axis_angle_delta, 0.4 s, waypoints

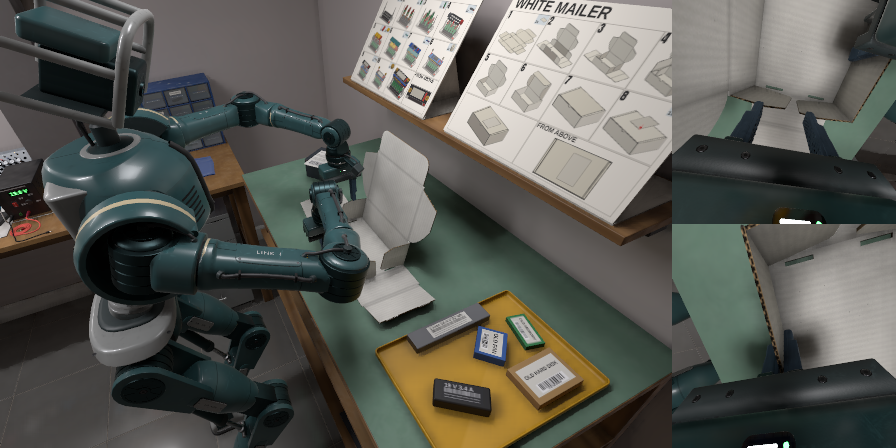R 418 19 17, 1 21 -98, 100 0 1, 3. L 517 115 90, 2 -1 -100, -100 0 -2, 57. Base. Camera 177 -742 703, 27 75 -61, 92 -39 -8

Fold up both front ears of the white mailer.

right position: -0.1 0.0 -0.6; rotation: -0.27 0.92 -0.28 0.7; gripper: 0.0
left position: -1.9 0.0 -1.2; rotation: 0.12 0.99 -0.08 0.8; gripper: 5.6
base: 0.0 0.0 0.0
